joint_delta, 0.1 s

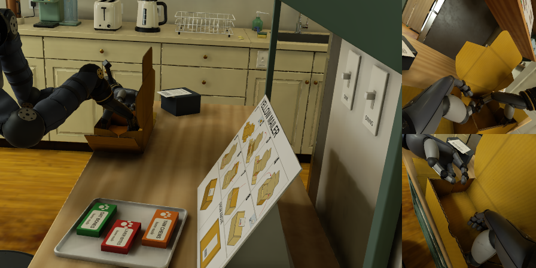R joints 60 21 -71 105 44 -80 46, 495 22 882, -11 -3 -99, 86 50 -11, 66, tips 15 7 124, 21 87 125, 4 87 125, -12 88 122, -28 90 109. L joints 2 25 3 104 94 -53 14, 505 159 934, 1 -97 -23, -99 2 -11, 18, tips 20 -41 119, 22 -71 125, 9 -77 123, -10 -40 61, -21 -39 55. Torso joints 676. Base. Camera 752 -1355 1425, 1 94 -35, 100 1 5

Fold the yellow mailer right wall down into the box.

R496493496472520503486509t500500500m501516503l500500500 L506495494483497499490528t496523505i501489501m497495501r500500498l500500499 T499 B500500500
